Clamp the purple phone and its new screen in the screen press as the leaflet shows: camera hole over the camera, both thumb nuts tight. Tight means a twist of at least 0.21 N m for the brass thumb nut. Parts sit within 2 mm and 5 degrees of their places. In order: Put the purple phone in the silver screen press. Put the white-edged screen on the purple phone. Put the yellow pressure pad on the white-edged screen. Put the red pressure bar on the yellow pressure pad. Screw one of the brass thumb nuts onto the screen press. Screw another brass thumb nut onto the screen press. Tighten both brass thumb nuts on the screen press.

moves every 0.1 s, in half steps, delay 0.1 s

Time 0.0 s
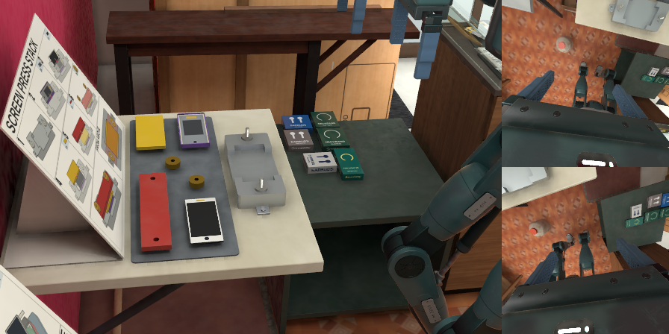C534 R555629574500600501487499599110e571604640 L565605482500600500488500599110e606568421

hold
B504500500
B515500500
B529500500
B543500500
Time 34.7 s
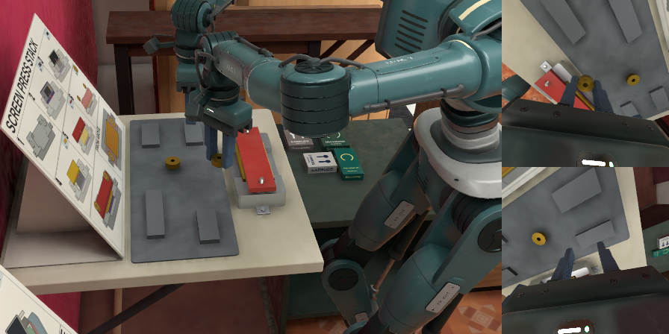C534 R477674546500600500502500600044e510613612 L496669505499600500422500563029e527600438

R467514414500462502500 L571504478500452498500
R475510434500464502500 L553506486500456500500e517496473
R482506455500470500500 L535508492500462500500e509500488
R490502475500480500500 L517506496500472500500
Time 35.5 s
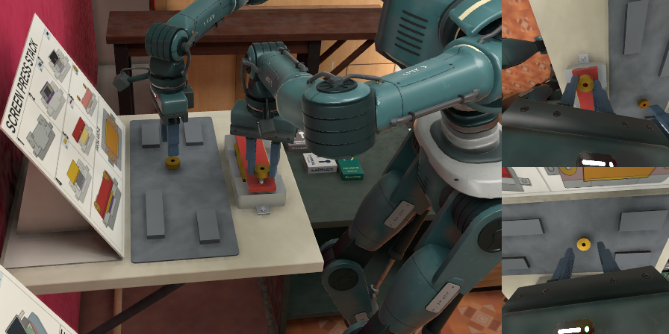C534 R469677525500600500466500594044e506613589 L513671499500600500403500522029e533600428

hold
R503512497 L500504500
R506526493500502500500 L500508500
R505538495 L500510500
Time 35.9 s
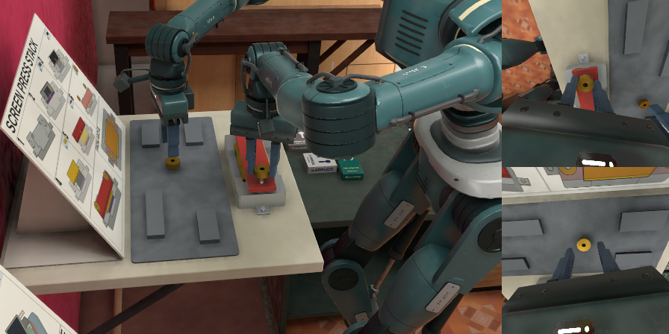C534 R469678524500600500467500594044e506614589 L513671500500600500403500523029e533601428

R502542499500502500500 L500510500
R500534498 L500510500
R500524498 L500508500
hold
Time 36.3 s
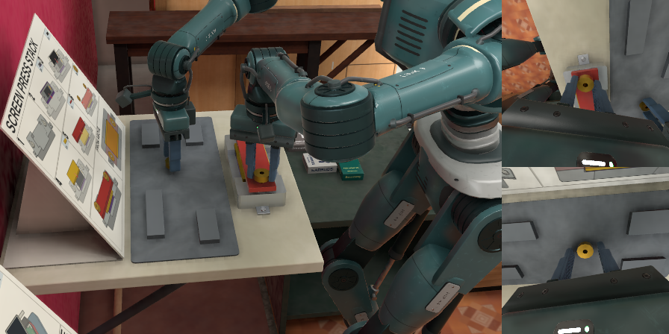C534 R470685524500600500468500595044e507617588 L513673500500600500403500523029e533602428

hold
hold
R500500502500500500475
hold
hold
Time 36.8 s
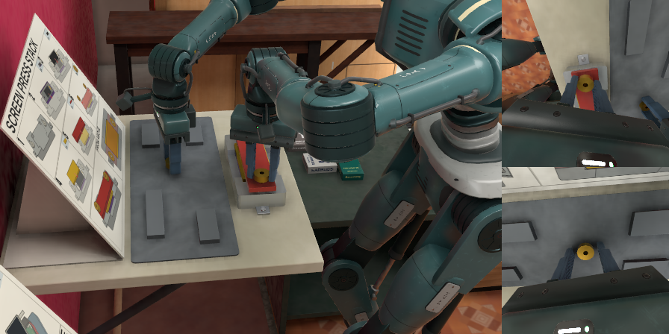C534 R470687524500600500468500595041e507618587 L513673500500600500403500523029e533602428

hold
hold
hold
R500498500
R500484500
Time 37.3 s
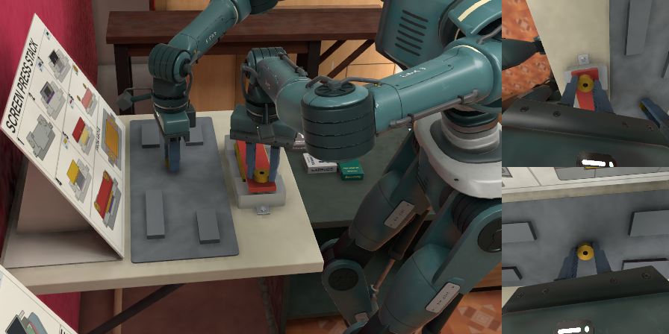C534 R470687524500600500468500595028e507618588 L513673500500600500403500523029e533602428

R502466500500496500500
R507442504500484500500
R522428511500472498500
R546436523500466500500
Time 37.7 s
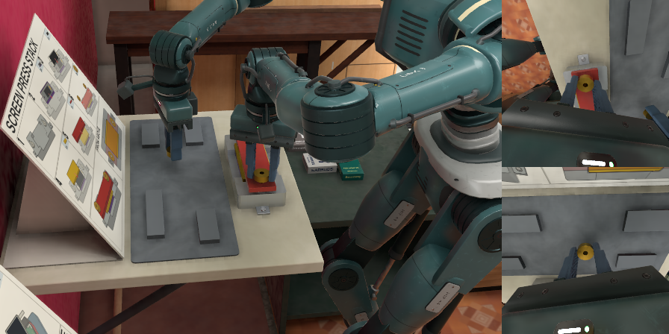C534 R471678524499600500461500592028e506615589 L513673500500600500403500523029e533602428

R573460538500464500500
R588484546500464498500
R591496548500462498500
R590502546500462498500
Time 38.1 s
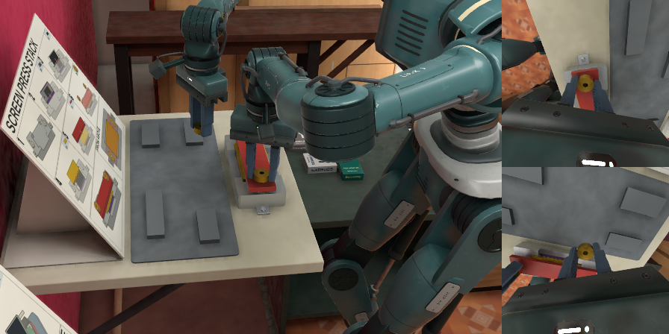C534 R486670532499600500439500579028e507611602 L513673500500600500403500523029e533602428

R582502542502464499500
R568504535502462499500
R555506528500462498500
R537508519500468498500
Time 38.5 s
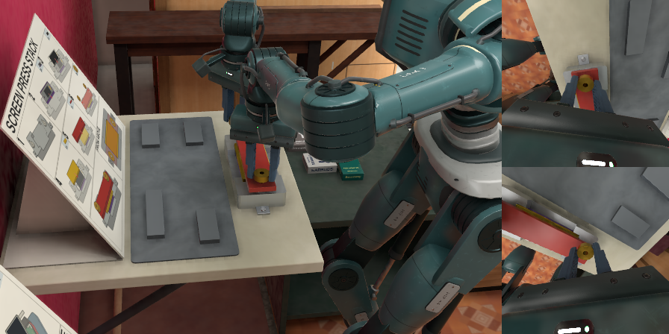C534 R502671540500600500420500560028e510610613 L513673500500600500403500523029e533602428

R522508511500474500500
R509504504500484500500
hold
hold
